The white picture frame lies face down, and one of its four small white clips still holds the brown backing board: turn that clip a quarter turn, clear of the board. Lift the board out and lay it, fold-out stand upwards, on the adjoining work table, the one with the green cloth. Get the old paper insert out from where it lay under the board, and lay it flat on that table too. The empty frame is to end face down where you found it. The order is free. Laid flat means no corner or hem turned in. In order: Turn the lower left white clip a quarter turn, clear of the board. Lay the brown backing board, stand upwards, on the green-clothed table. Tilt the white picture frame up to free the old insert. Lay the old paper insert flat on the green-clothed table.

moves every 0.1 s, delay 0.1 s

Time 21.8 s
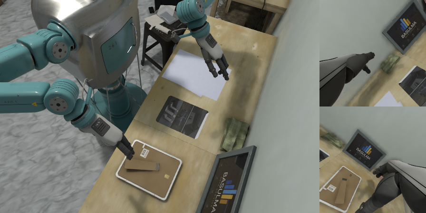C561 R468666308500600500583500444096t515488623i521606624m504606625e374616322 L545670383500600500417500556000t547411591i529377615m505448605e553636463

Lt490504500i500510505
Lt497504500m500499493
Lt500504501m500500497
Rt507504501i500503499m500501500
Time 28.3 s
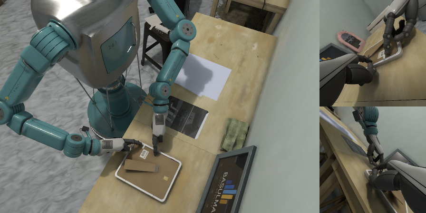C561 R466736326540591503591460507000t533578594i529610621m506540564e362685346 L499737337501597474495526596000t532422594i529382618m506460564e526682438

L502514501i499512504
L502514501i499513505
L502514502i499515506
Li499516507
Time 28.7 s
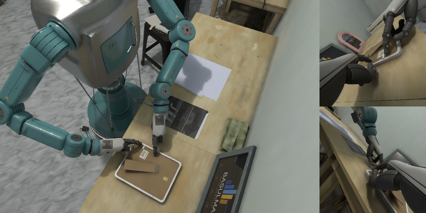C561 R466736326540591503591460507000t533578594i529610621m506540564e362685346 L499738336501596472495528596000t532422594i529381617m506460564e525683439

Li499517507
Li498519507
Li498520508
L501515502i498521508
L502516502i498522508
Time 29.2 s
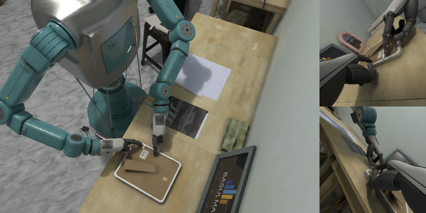C561 R466736326540591503591460507000t533578594i529610621m506540564e362685347 L499738336500596472495528596000t532422594i530382618m506460564e525683439

L502517503i498523508
R501504497 L502518503i498523508
R501507495 Li497525508
R501507495 Li497526508
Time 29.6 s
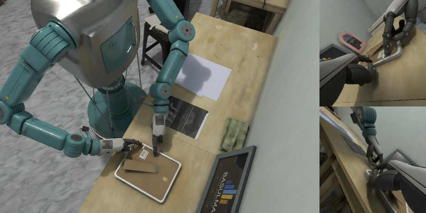C561 R466737325540591503591460507000t533578594i529610621m506540564e362686347 L499738336500596471495529595000t532422594i530383618m506460564e525684439

R500505497 L502518503i497527508
R500505498 L502519503i497528508
R501504498500500501500 Li497529508
R502502498i499498501 L502519504i497530508
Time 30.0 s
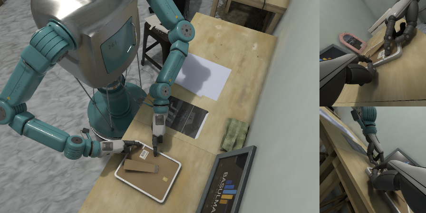C561 R466738325541591503591459507000t533578594i530612620m506540564e363687347 L499738336500595470495530595000t532422594i529383618m506460564e525684439

R504503497i499497501 Li498531508
R505503496 Li498532508
R506503495i498497501 Li498533508
R506504495 Li498534508
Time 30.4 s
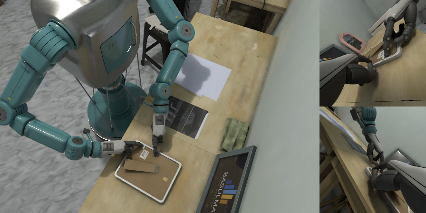C561 R468738324541591504591459508000t533578594i530610621m506540564e364687346 L499738336500595470495530595000t532422594i529384618m506460564e525684439

R506504495i497498501 Li497535508
R507504494i496498501 Li497536508
R508505493 L502519504509500499500i498537508
R509505494 L502520504
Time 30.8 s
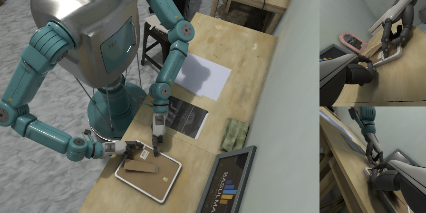C561 R469738324542591504590458509000t533578594i532606622m506540564e366688345 L499738336500595470494530595000t532422594i528384619m506460564e525684439

R511505495 Li499536508
R511505496
R511505497i495505499
R509506497i494507499 Li500537508
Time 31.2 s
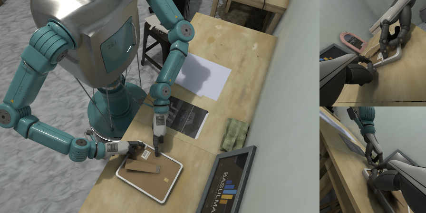C561 R472737324542590504590457509000t533578594i531602623m506540564e367689344 L500738335501595470494530595000t532422594i527384619m506460564e525684439

hold
Ri494510498 Li501538508
Ri493510498
Ri493511497
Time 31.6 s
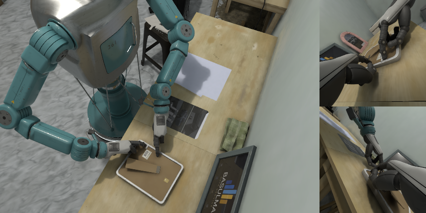C561 R473737324542590505590457509000t533578594i530601624m506540564e368689344 L500738335501595470493530595000t532422594i526384619m506460564e525684439

Ri492512496 Li502539507
Ri492513496
Ri492514495
Ri492514495 Li502539507
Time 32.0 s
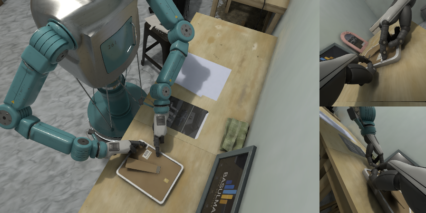C561 R473737324542591505590458509000t533578594i529604624m506540564e368689343 L501738335501595470493530595000t532422594i526385619m506460564e525684439

Ri492514494
R505501494i491514494 L495517506i503539507
R505493494i491514494 L495511506e498499496
R503486489500504502500i491515493 L495505506i503540506e499499497
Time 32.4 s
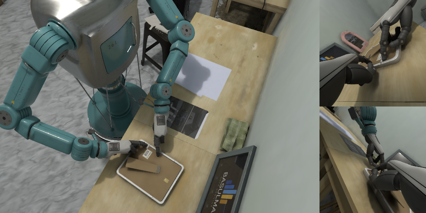C561 R474736324541591504591459509000t533578594i525612621m506540564e368688342 L500737335501596471492529595000t532422594i529389621m506460564e525685439

R498482485500505502500i499506497 L497503506i500537505
R492483476500507501500i505494502 L500504505i498531502
R488489463500509500500i506492504 L501504504i497526501
R485492454500511500500i505492503 L502505506i496521501
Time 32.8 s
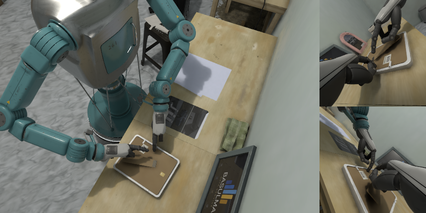C561 R471729313540591500591460501000t533578594i526614620m506540564e366683340 L499733336500596473494527596000t532422594i534410625m506460564e526683439

R484493451500512500500 L505507511i496515501
R484493450500512501500 L508509517i496510501
R484492449500512501500 L511509522i496507501
R484492450500512500500 L513509525i495505501
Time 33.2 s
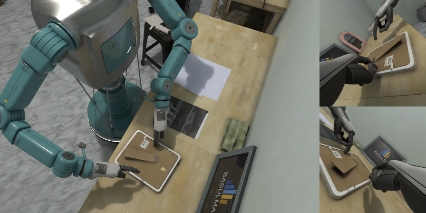C561 R464726292539592494590460485000t533578594i528610621m506540564e366682338 L502733342500597474495526597000t532423595i533412626m506460564e530683444

R485494454499511500500 L513509526i495504501
R488495463499509500500 L512509524i496504501
R492497474500507500500 L510508520i496503500
R496498484 L508507514i496502500
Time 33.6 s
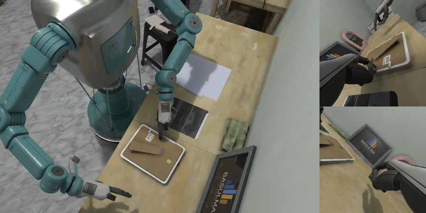C561 R459723276539591489587460473000t533578594i528610621m506540564e368681335 L506733351501597475495525597000t532422595i530406626m506460564e535684452

R498500493 L505505508i497501500
R500501498499501501500 L502501503i496500500e504493498
L501496501i497499500
R500500500500500500500 L501489501i497499500
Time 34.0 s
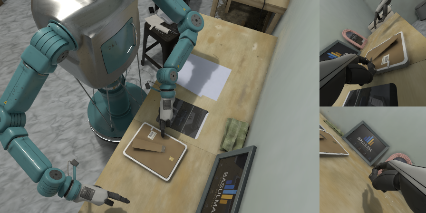C561 R458723274538592487587460472000t533578594i528610621m506540564e368680335 L507733353501597477495523597000t532422595i526403625m506460564e536683453

L500480500i500492498
L500479500i502491497
L500483500i503491497
L500490500i503493498
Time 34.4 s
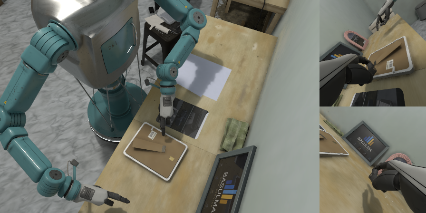C561 R458723274538592488587460472000t533578594i528610621m506540564e368681335 L507725353501597477495523597000t532422595i527395623m506460564e538679453

L500496500
hold
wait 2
Lt500506508i498500500
Lt497526523i493502501m500499503
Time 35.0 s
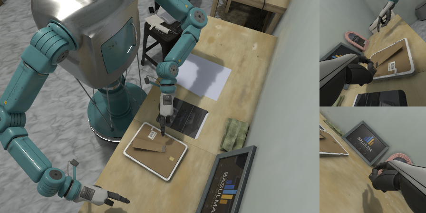C561 R458723274538592488587460472000t533578594i528610621m506540564e368681335 L507724353501597478495522597000t532425598i528390622m506460564e539678452

Lt490564532i490503502m501499505
Lt487576523i490504502m501497508
Lt487562508i493503501m501498506
L500500500t490538497m500498505
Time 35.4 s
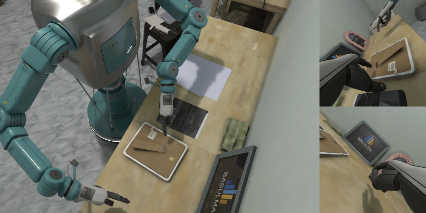C561 R458723274538592488587460472000t533578594i528610621m506540564e368681335 L507724353501597478495522597053t521494627i517393624m507458571e539678452

Lt494519496i498501500m500499503
hold
Lt499498500i499503501
L498501495501501500500t500489501i500508501
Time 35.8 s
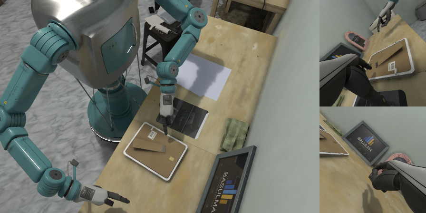C561 R458723274538592488587460472000t533578594i528610621m506540564e368681335 L507724353501597478495522597070t515512623i515397625m507457574e539678452

L496502489503503500500t500485501i500512500
R500501500 L492502480505505500500i500511499
L489503474506507499500i500510492
L487504469507508499500i500511484
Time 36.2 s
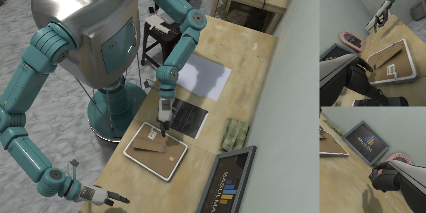C561 R458723274538592488587460472000t533578594i528610621m506540564e368681335 L504725345500599484502516599046t515495626i515412624m507457574e535675443

L486505467508508500500t500501497i501511484
L486504467508508500500t500496493i500503492
L487504469508508499500t501490486i501503496
L490503475506507499500t500489483i500502498
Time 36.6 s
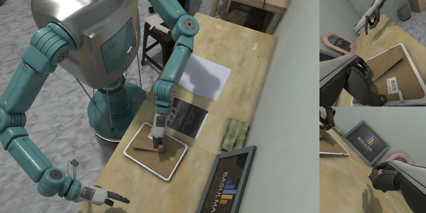C561 R458723274538592488587460472000t533578594i528610621m506540564e368681335 L498727332500600496514504599037t516491619i516421610m507457574e523668426

L493502482504505500500t500491490i500500499
L497502490t499496502i500507498m500500499
Lt500499498i500501500m499500500
Lt500499498i501503499
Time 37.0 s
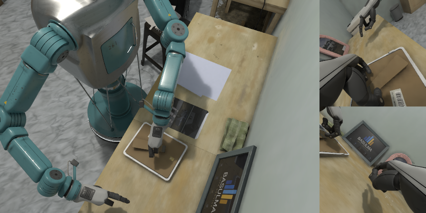C561 R458723274538592488587460472000t533578594i528610621m506540564e368681335 L496728327499600500518500598027t516483612i516427607m506457574e515667420

Lt501493494i501505498m500500498
Lt500501498i500498500m500500501
L500500500t500501499
R501500503 L500497500t500506501i499492502
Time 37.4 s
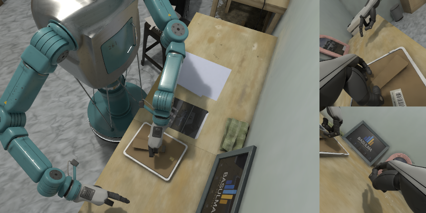C561 R458723274538592488587460472000t533578594i528610621m506540564e368681335 L496728327500600500518500598025t516481607i517426607m506457574e516667420

R503499509500499500500e495494500 L500491501t499509509i498490510
R505499518500498501500e492492501 L504486506499501500500t499512514i498486517
R507498529500497502500 L511486516497502500500t498516515i499484515e530494518
R510498538500496502500 L518491528494504501500t501518510i501485509e541499532
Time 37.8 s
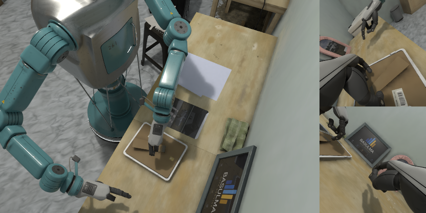C561 R460723281537592489588461474000t533578594i528610621m506540564e365678335 L498723330500600497519502598046t515494620i514409623m506457575e522665424

R512497544501495502500 L523499539492505503500t502517504i501485501e545507545
R512497548501495502500 L525504543491505503500t502512500
R512497550501495502500 L524507541492505503500t499506498
R512497550501494501500 L521506534493505502500
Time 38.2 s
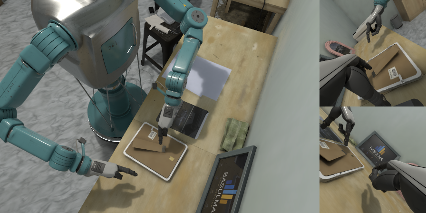C561 R465722301535593492591464480000t533578594i528610621m506540564e361676338 L508724346496599485526515595069t517511624i515396624m506457575e539669444

R512498550501494502500 L515504524495504502500
R512498550500494502500 L509502515497502501500
R511498549500494502500 L504501507
R509499549501493502500e505518514
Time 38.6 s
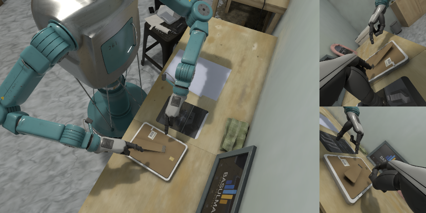C561 R470721323533594495593467488000t533578594i528610621m506540564e361682344 L512725354494598480529521593071t515512623i515396624m506457575e543671454

R509500550501493503500e506519514
R508503547501494503500
R507511540501495502500
R505517529501496501500
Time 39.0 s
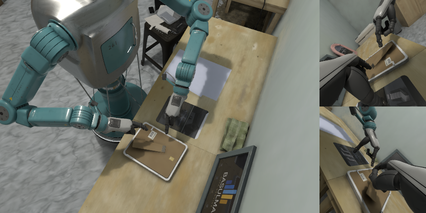C561 R473723342530595498595470496000t533578594i528610621m506540564e364690350 L512725354494598480529521593071t515512623i515396624m506457575e543671454

R502518516
R501515505500499500500
R500508501
R500502500
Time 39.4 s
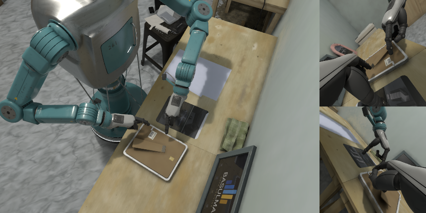C561 R474729347529596499596471498000t533578594i528610621m506540564e365693353 L512725354494598480529521593071t515512623i515396624m506457575e543671454

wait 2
Lt501500501
Lt515492503i501494498m500500506
Lt547463498i504483492m499489531
Lt560432480i508469481m498446550
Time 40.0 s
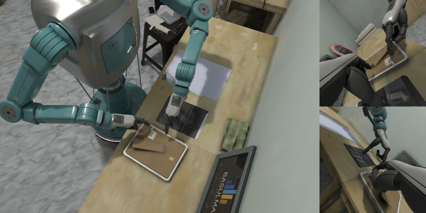C561 R474729347529596499596471498000t533578594i528610621m506540564e365693353 L512725354494598480529521593069t523509624i516393623m506457578e543671454

Lt542411460i509468477m498402530
Lt501415453i508474479m500400497
Lt482444467i505486486
Lt487476483i502496496m501486490
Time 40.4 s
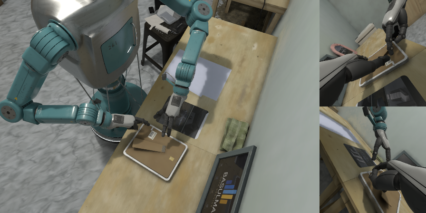C561 R474729347529596499596471498000t533578594i528610621m506540564e365693353 L512725354494598480529521593036t568407580i526359601m504353609e543671453

Lt493494497i501503503m500508506
Lt494507510i502512511m500550521
Lt486514517i502524518m500594497
Lt477519516i502523516m501595457
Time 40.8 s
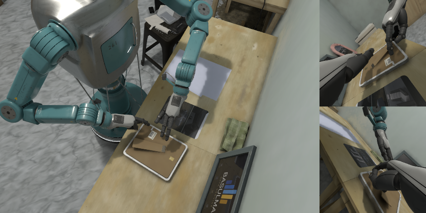C561 R474729347529596499596471498000t533578594i528610621m506540564e365693353 L512725354494598480529521593016t559403582i527366607m504379623e543671453

Lt478515509i501518511m502562442
Lt483509503i500511505
Lt492503499m500502485
Lt497503501m500500493
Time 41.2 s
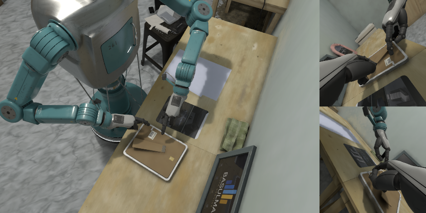C561 R474729347529596499596471498000t533578594i528610621m506540564e365693353 L512725354494598480529521593000t534420594i529388621m506461570e543671454

R500501500 L500501500m500499495
R500507500 L500506500t500502501
R500513500 L500511500
R500516500 L500516500
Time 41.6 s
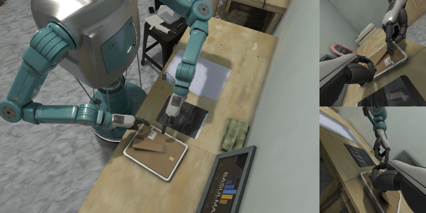C561 R474731347529596499596471498000t533578594i528610621m506540564e365693354 L512726354494598480529521593000t533422595i528390621m506460564e543672453

R500514500 L500518500
R500508500 L500516500
R500503500 L501513500
L500507500
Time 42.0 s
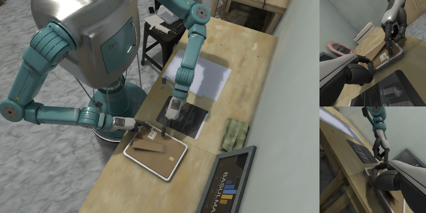C561 R474735347529596499596471498000t533578594i528610621m506540564e365694355 L512733354494598480529521593000t533422594i528390621m506460564e541675453

hold
hold
hold
L500502500
L500507500
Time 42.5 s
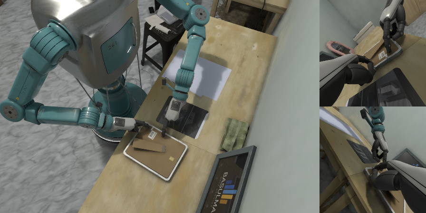C561 R474735347529596499596471498000t533578594i528610621m506540564e365694355 L512734354494598480529521593000t533422594i528390621m506460564e541676453

L500511500
L500513500
L501514501i500503502
L500514501i500504502
